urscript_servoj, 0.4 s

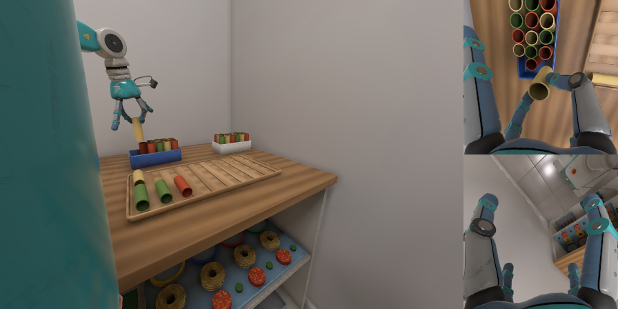R joints 147 53 -123 89 143 -82 -47, 450 -178 347, 0 0 -100, 0 100 0, 126, tips 0 -73 123, 72 0 123, 0 72 123, -72 0 123. L joints 104 139 -105 103 -86 77 -65, 230 703 174, 19 16 -97, 67 -75 0, 24, tips 0 18 123, 91 0 113, 0 -19 123, -92 0 112. Torso joints 334. Base. Head 50 17. Camera 137 72 219, 61 74 -30, 77 -64 0
servoj([2.5696, 0.9189, -2.1549, 1.5521, 2.4994, -1.4349, -0.8227]) # right
rq_move(0) # right
set_thumb([0.000, -0.073, 0.123]) # right
set_index([0.072, 0.000, 0.123]) # right
set_middle([0.000, 0.072, 0.123]) # right
set_ring([-0.072, 0.000, 0.123]) # right
servoj([1.8131, 2.4338, -1.8261, 1.8031, -1.5026, 1.3413, -1.1352]) # left
rq_move(207) # left
set_thumb([0.000, 0.018, 0.123]) # left
set_index([0.091, 0.000, 0.113]) # left
set_middle([0.000, -0.019, 0.123]) # left
set_ring([-0.092, 0.000, 0.112]) # left
set_torso([0.334])
set_base([0.000, 0.000, 0.0000])
set_head([0.8805, 0.3005])

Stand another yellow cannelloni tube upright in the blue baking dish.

servoj([1.8083, 2.4440, -1.8239, 1.7899, -1.4966, 1.3425, -1.1718]) # left
rq_move(212) # left
set_thumb([0.000, 0.016, 0.123]) # left
set_index([0.094, 0.000, 0.110]) # left
set_middle([0.000, -0.018, 0.123]) # left
set_ring([-0.094, 0.000, 0.111]) # left
set_head([0.8782, 0.2993])
